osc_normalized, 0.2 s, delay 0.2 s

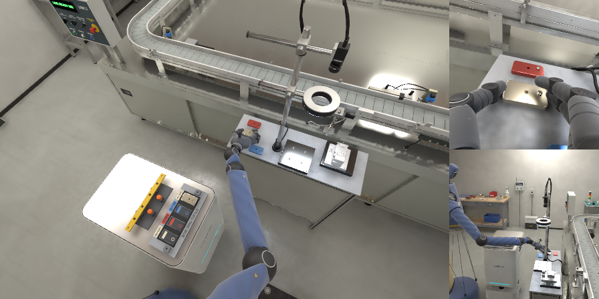R 1135 -432 -10, 86 -27 -44, -24 -96 13, 61, tips 0 -43 176, 15 28 176, -15 52 178. Base. Camera 362 -465 1111, 49 12 -86, 13 -99 -7

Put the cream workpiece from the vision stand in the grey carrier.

[-0.010, 0.009, 0.146, 0.000, 0.000, 0.000, 0.40, 0.000, 0.000, 0.000, 0.000, 0.000, 0.000, 0.000, 0.000, 0.000, 0.000, 0.000, 0.000]
